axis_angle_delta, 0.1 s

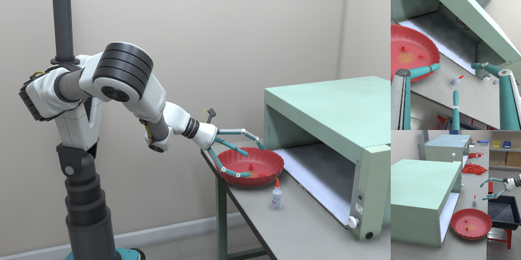R 599 -14 156, 80 27 -54, 41 -90 15, 91, tips 0 -52 199, 45 26 199, -45 26 199. Camera 676 -1101 685, -21 91 -37, 98 21 -4

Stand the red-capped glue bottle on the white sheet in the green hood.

position: 1.3 -3.2 -3.6; rotation: -0.32 -0.16 0.93 5.9; gripper: 9.2; thumb: 0.0 0.0 0.0; index: 0.0 0.0 0.0; middle: 0.0 0.0 0.0
